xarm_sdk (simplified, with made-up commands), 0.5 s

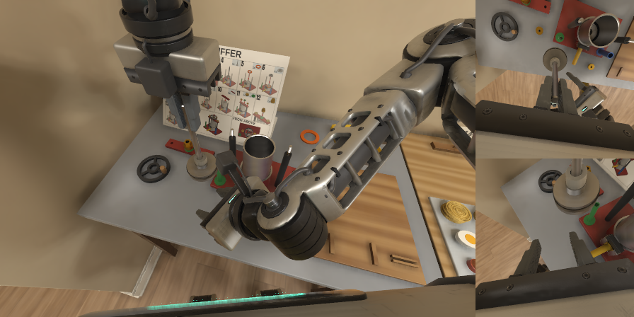R 273 36 161, 45 51 -73, 74 -67 0, 50. L 353 59 315, 1 -1 -100, -36 -93 0, 12. Base. Head -4 54. Camera 114 -5 529, 59 -4 -81, -7 -100 0
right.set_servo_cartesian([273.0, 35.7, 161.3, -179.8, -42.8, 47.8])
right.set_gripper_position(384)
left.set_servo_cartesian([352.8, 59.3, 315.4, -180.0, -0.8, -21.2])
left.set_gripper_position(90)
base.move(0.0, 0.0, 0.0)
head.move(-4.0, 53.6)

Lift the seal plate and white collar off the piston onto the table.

right.set_servo_cartesian([277.3, 66.0, 126.0, -179.8, -48.6, 46.3])
left.set_servo_cartesian([328.6, 116.3, 202.3, -180.0, -0.3, -18.2])
left.set_gripper_position(0)
base.move(-0.1, 0.0, 0.0)
